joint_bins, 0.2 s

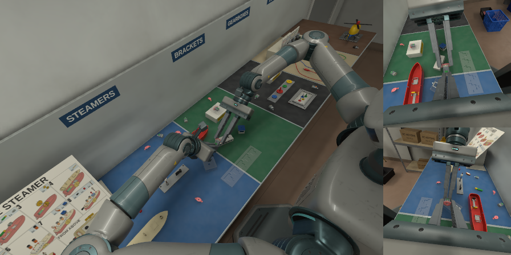R joints 100 44 -99 126 -72 36 -16, 476 10 139, -2 76 -65, 100 2 -2, 23. L joints 101 49 -98 128 -74 46 -15, 475 49 118, 0 -65 -76, -100 -1 1, 5. Torso joints 569. Base. Camera 173 387 786, 51 -40 -76, -70 -70 -11

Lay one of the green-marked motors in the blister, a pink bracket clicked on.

128 128 128 128 129 129 128 71 128 128 128 128 128 128 128 0 128 128 128 128
